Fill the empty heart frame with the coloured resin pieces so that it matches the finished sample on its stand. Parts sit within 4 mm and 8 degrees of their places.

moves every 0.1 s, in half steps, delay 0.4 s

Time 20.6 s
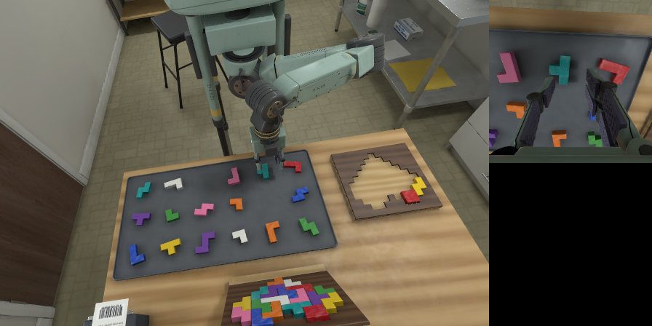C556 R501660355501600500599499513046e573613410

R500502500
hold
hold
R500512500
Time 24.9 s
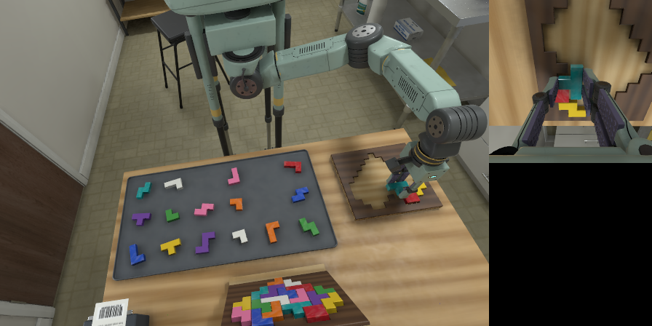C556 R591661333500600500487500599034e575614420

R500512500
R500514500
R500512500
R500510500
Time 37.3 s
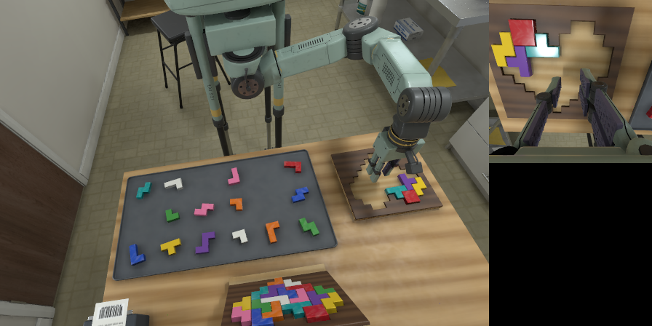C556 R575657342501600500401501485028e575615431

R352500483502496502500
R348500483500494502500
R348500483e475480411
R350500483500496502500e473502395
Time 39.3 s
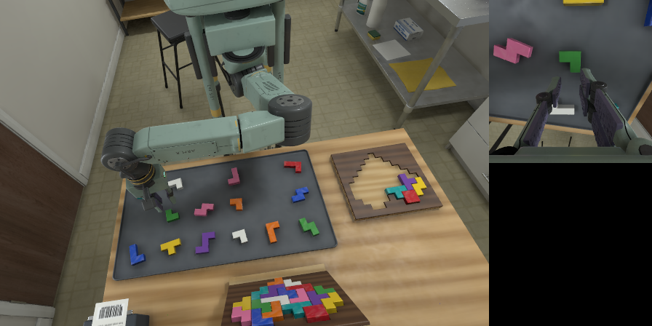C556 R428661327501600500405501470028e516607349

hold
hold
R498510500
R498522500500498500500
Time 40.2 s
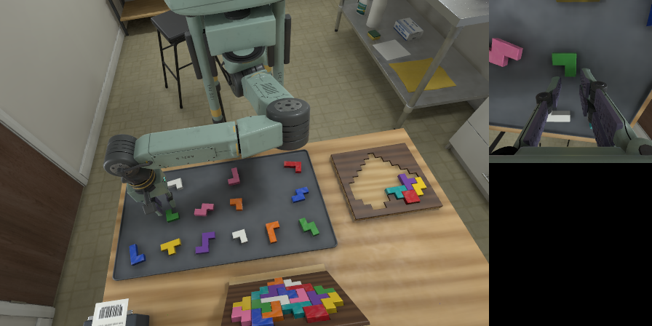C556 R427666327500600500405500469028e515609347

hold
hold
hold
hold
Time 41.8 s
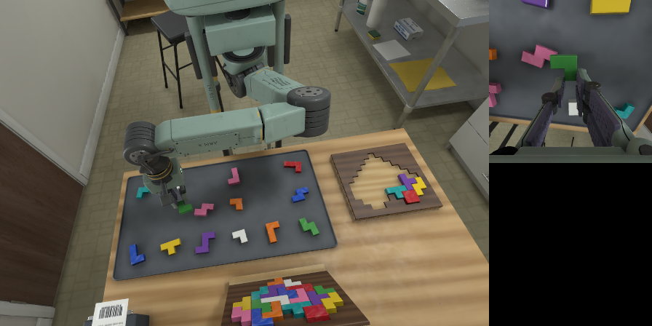C556 R443657329499600499404499471016e526607353

R655502525500504498500e592510623
R653500525500504498500e576506627
R651500525502506498500e560492634
R655500525502506498500e548500630
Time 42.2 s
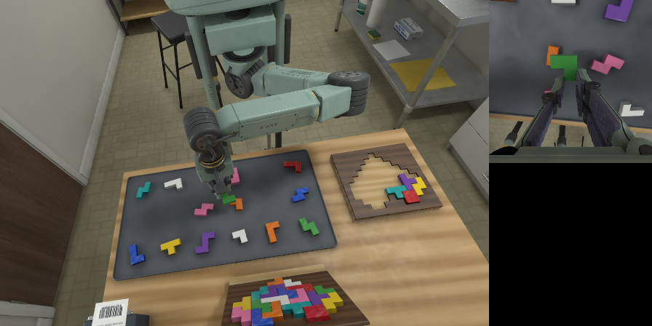C556 R475656334499600500404499474016e552611371

R653500523e534496625
R653500523500504498500e522498615
R655502525500504498500e513498606
R655502525500504498500e503490596
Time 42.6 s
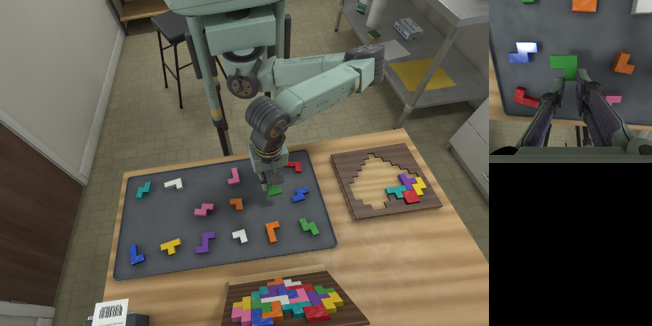C556 R507656339499600500403499477016e569613397

R653500523500504498500e500496576
R651498523500506498500
R653502523e498504548
R651506525500504498500e495492534
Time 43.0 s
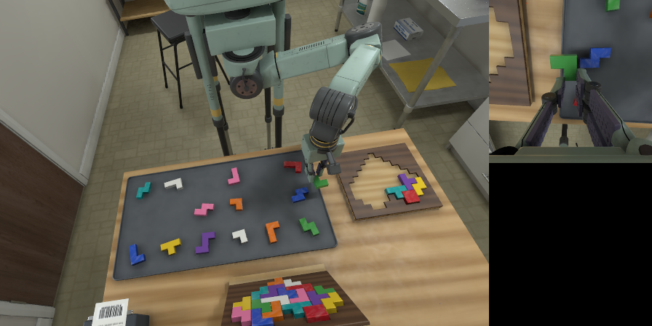C556 R539656344499600500402499480016e575613422

R649506523500504498500e497498520
R641512521500504498500e502510508
R623518518500504498500
R584520513
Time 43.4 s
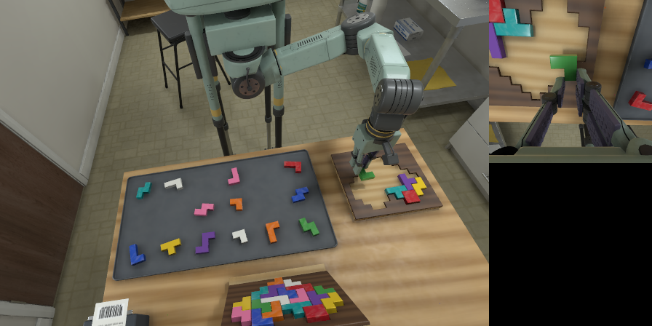C556 R571656348499600500401499483016e575614436

R544518505
R518514501
R504510498
hold
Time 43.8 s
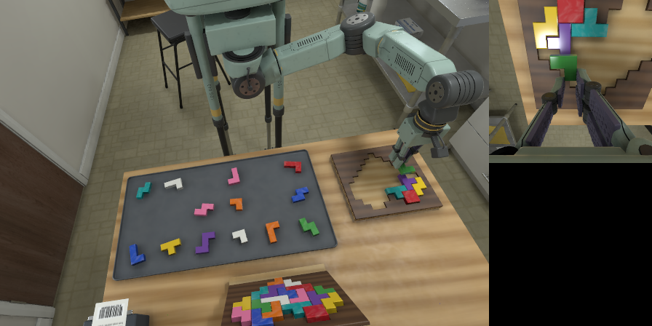C556 R598659353498600500401498486016e575615438

hold
R500500500
hold
hold
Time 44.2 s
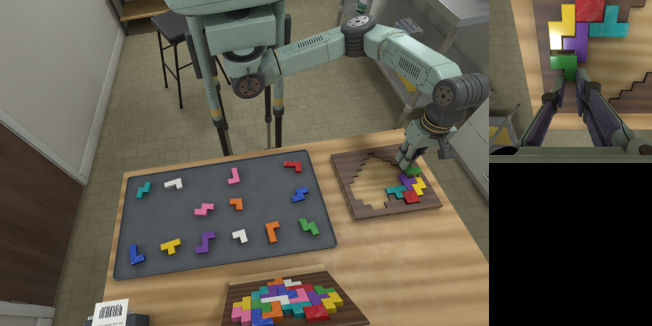C556 R602661353500600500401500486016e576617438

R504502498
R506506494500502500500
R504508494
R502510498
R500512500
R500512500
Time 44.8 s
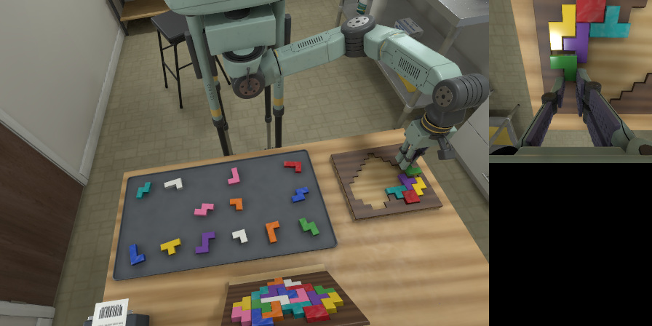C556 R602662353500600500401500487016e576617438

R500512500
R500512500
R500512500
R500508500
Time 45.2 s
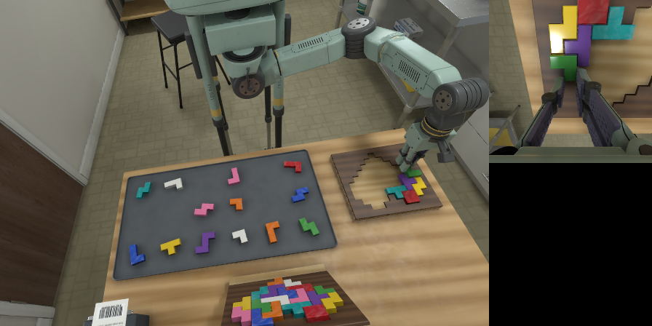C556 R603664352500600500401500487016e576618437

hold
hold
R500500500500500500510
R500500500500500500506
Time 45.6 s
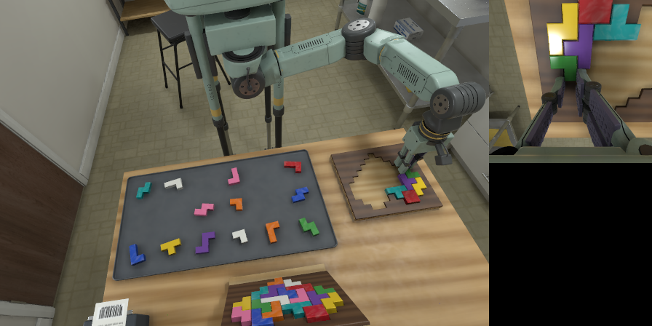C556 R603666352500600500401500487016e576619437

hold
hold
R500496500
R500488500
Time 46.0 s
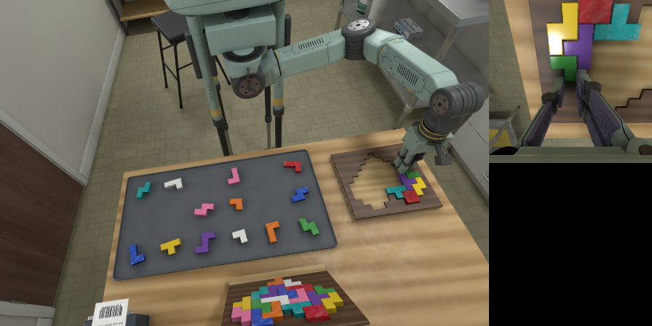C556 R603667352500600500401500487018e576620438

R496478500
R486472502
R464470501500498500506
R426470502
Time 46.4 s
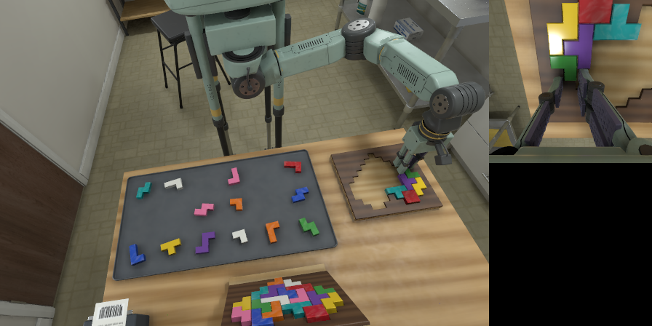C556 R603666352500600500401500487022e576620438

R390474502500498500500
R362480506500498500500
R354488505500496502500
R348494505502496502500
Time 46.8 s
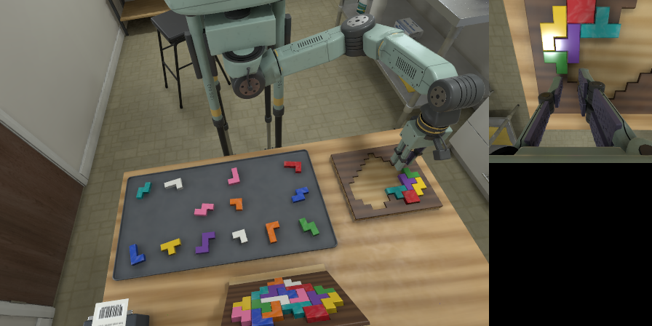C556 R597660352500600500401500486026e576617438

R346498505502496502500
R344500503
R344500505500498502500
R346500505500496504500e496476452
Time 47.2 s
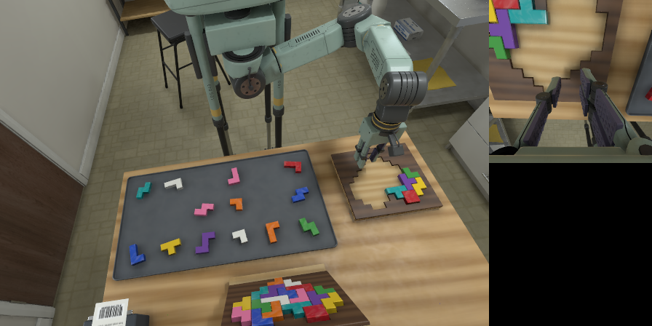C556 R569657354501600500401501484028e573612443

R346500505500496504500e502496426
R346500503e501496408
R348502503500498502500e494498388
R346506505500496502500e486508363
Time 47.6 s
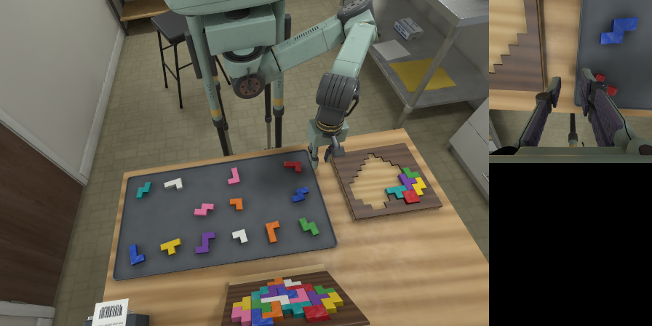C556 R537656355502600500402501482028e572605439

R350510505e475516351
R364514504500496504500e459510359
R390518502e458520379
R428520502e471528413
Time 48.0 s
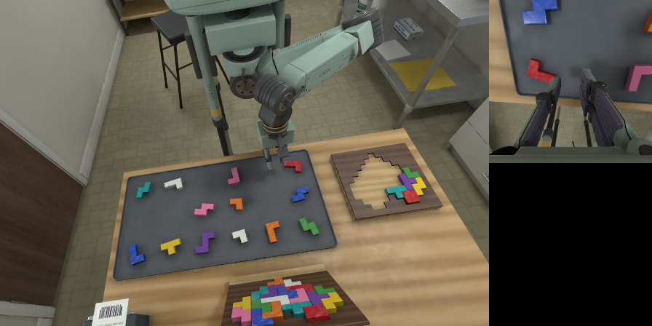C556 R505657356502600500402501480028e571603420

R464520501e484524453
R486514500
R494508500
hold
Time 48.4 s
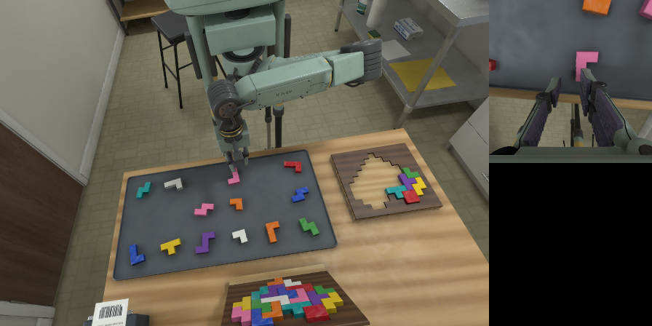C556 R479660357501600500402501478028e564605392

hold
hold
R502512500
R502524500
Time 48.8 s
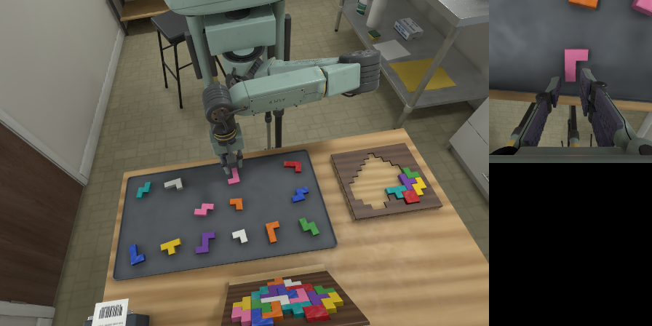C556 R476663357500600500402500478028e562608386

R500528500
R500524500500502500481
R500514500
R500506502500500500500
hold
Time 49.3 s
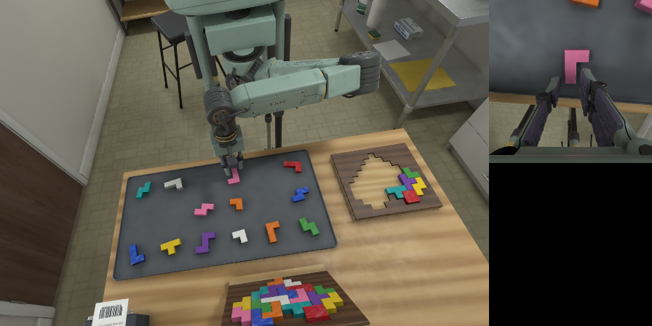C556 R476665357500600500402500478028e562609386

R500500500
hold
hold
hold
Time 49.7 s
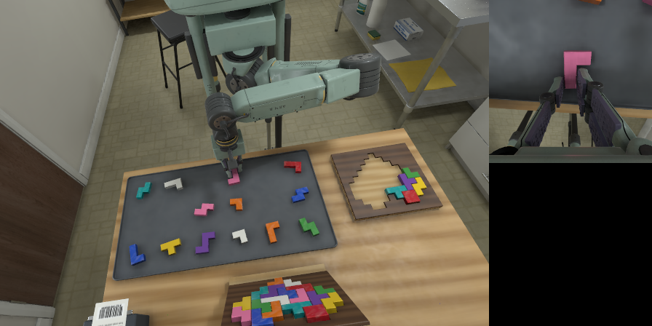C556 R476668357500600500402500479017e562610385

R500498500
R500488500
R502476500
R510466498
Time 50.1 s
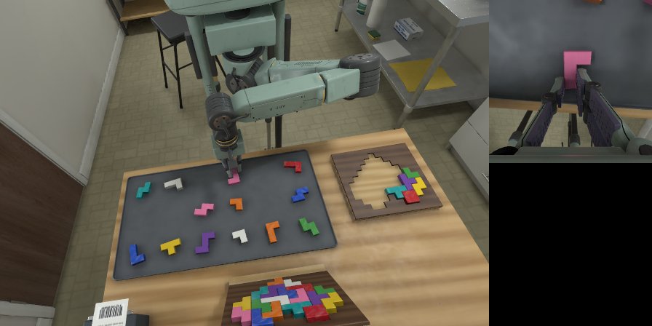C556 R476668357500600500402500478016e562610385

R524464499
R558464496
R594466493500502500500
R622474492e549532602
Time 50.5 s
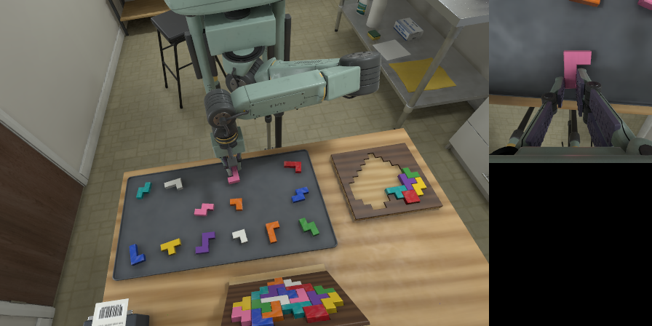C556 R476665357500600500402500478016e562609386

R634484492502504498500e540518615
R640492491e526496625
R642496491500502498500e514492617
R640500491498502498500e505488606
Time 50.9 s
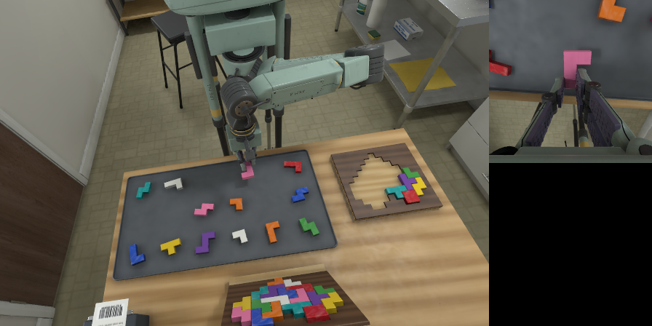C556 R491658356499600499402499479016e568612396

R644502491500504498500e501498584
R644500491e494488568
R640500491500504498500e494492552
R642500491e499506534
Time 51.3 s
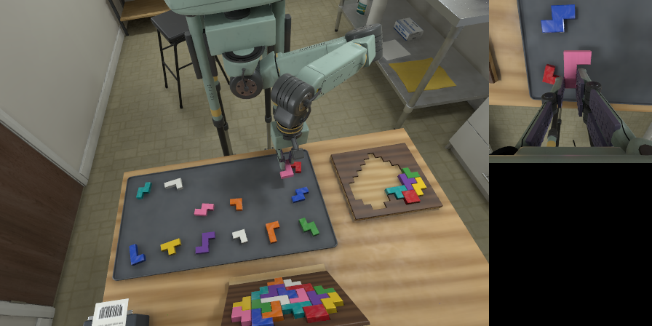C556 R520656354499600500402499481016e575614421

R644502491e503518518
R644506489500502498500e500504508
R636510490498504496500e496486500
R630512490498504496500e498490494
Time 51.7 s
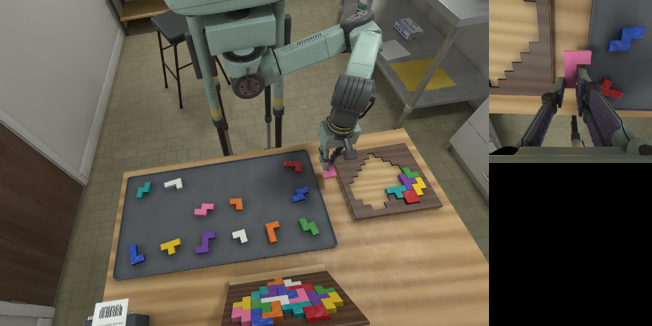C556 R550656352499600501401499484016e574612436

R616516492
R578520493
R542518495
R514514496
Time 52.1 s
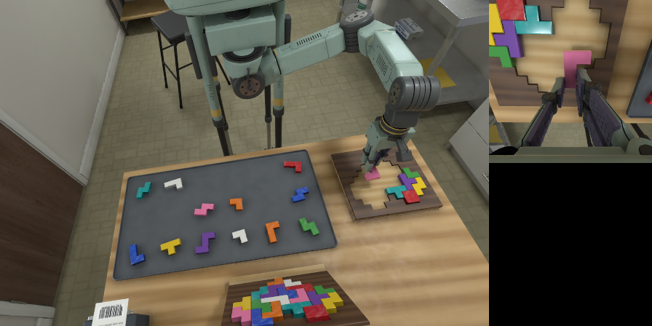C556 R579657350499600500401499485016e575614438

R504510498
R500506498
R500502500
hold
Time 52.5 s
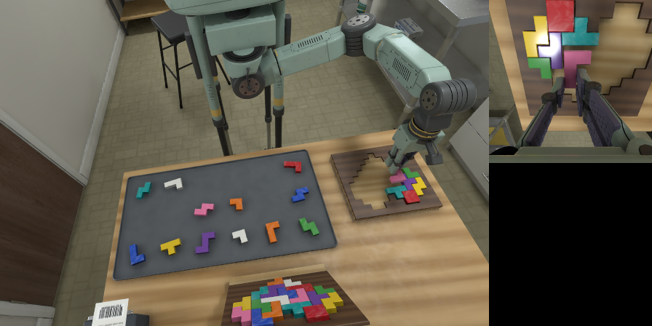C556 R593660349500600500401500486016e575615436

hold
R502502498500502500500
R504504496
R504508496500502500500
R502510498
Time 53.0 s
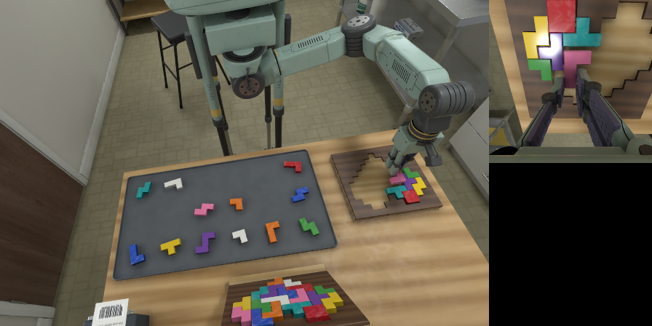C556 R593662349500600500401500486016e575616436

R502510500
R500510500
R500512500
R500512500
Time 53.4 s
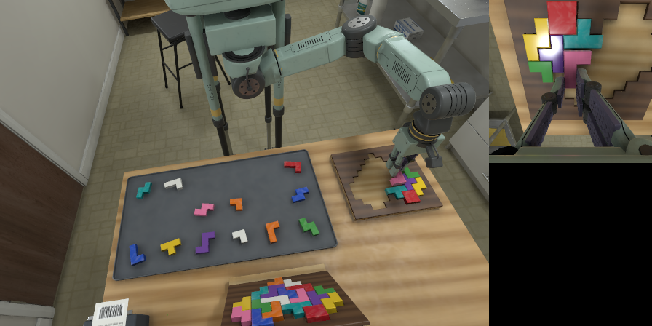C556 R594662348500600500401500487016e576616436

R500512500
R500510500
hold
hold
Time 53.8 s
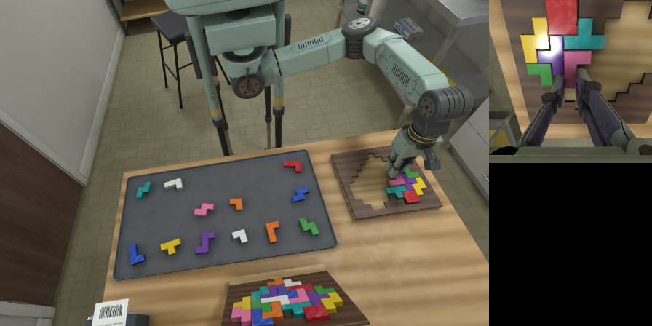C556 R594665348500600500401500487016e576617436

R500502500500500500510
R500502500500500500505
hold
hold
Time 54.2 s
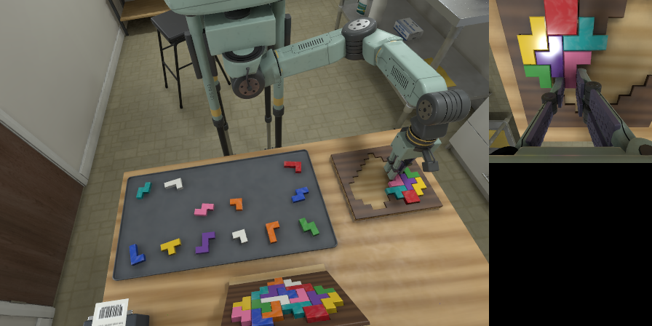C556 R594666348500600500401500487016e576618436

R500496500
R500488500
R498480500
R490474502
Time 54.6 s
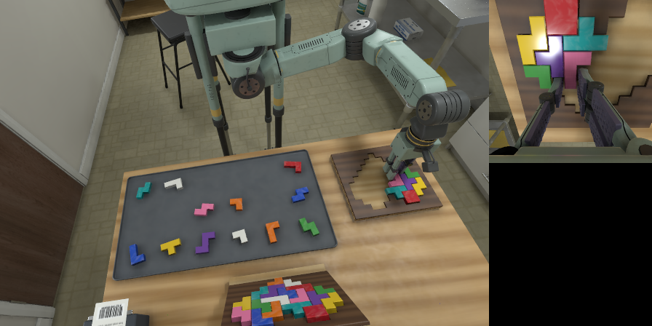C556 R594667348500600500401500487022e576618436

R474470505500502500540
R440470510500506500540
R403472515500510500540
R377480520500512500536
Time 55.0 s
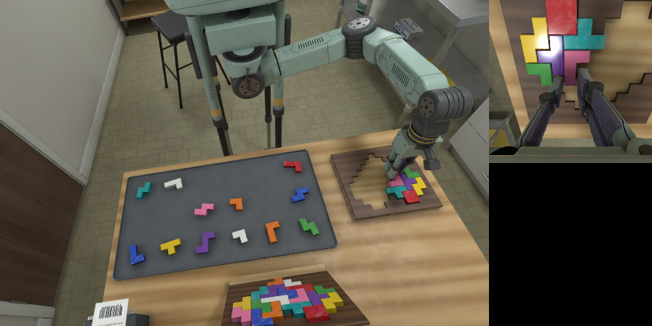C556 R594664348500600500401500487022e576617436

R365486524502512500500
R359494523502512502500
R357498523500514502500
R357504523500514502500
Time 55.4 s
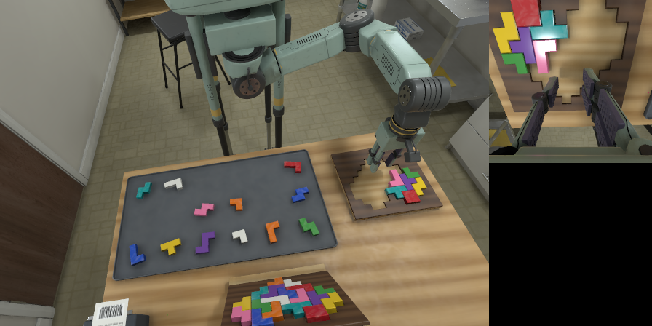C556 R579658351501600499400500492040e575614439

R363508524502512502500
R369514522502512504500
R393518519502510504500
R426520512500508504500
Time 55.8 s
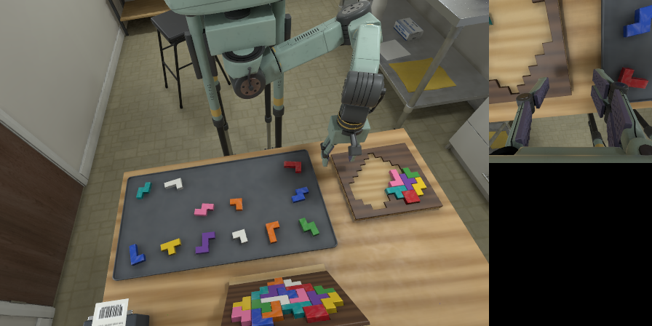C556 R550657356501600499400501502064e573610443

R462520505
R486516502
R496510500
hold
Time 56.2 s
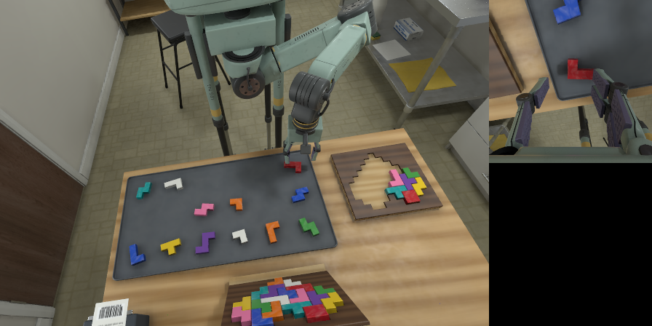C556 R525660361501600500400501510064e572606438

hold
R500502500
R500512500
R498524500
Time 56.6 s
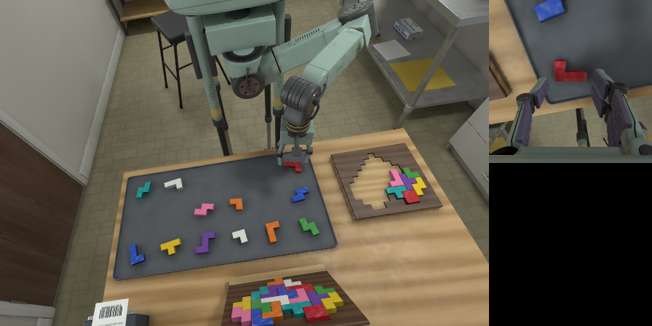C556 R522663361500600500401500511064e572607436

R498528500
R500524500500502500480
R500514500
hold
hold
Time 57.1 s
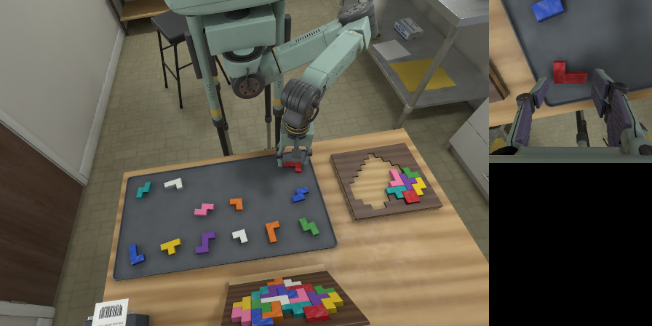C556 R522665361500600500401500511064e573608436

hold
hold
hold
hold
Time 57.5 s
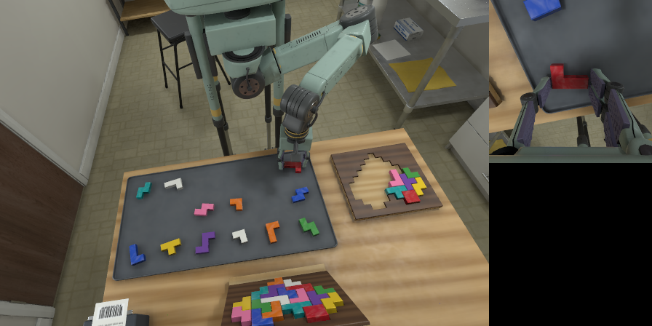C556 R522669361499600500401499511053e573609435

R500498500
R500488500
R502476500
R510468500500498500500
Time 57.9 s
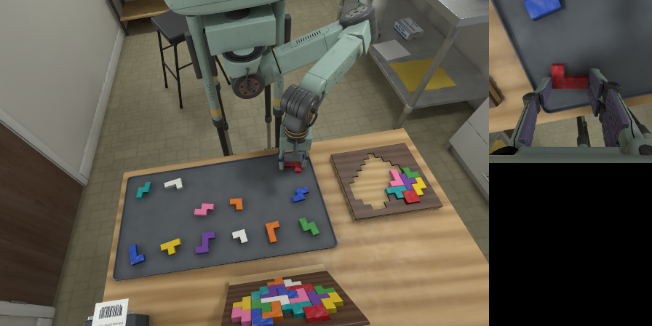C556 R522668361500600500401500512052e573609435

R524464499500496500500
R558464494500494500500
R590468491500492500500
R616474488500488500500
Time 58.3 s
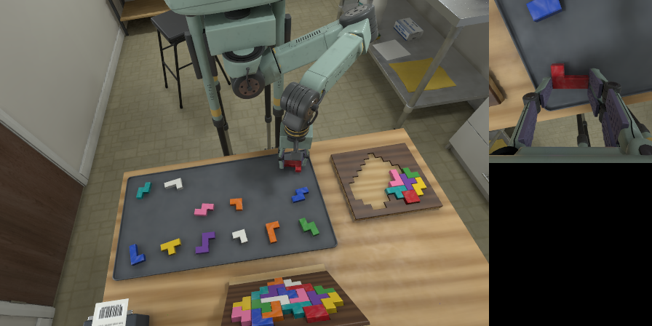C556 R522666361500600500401500512052e573608436

R629482486502486498500
R639492486502486498500
R635500486500486498500
R637504486498486496500
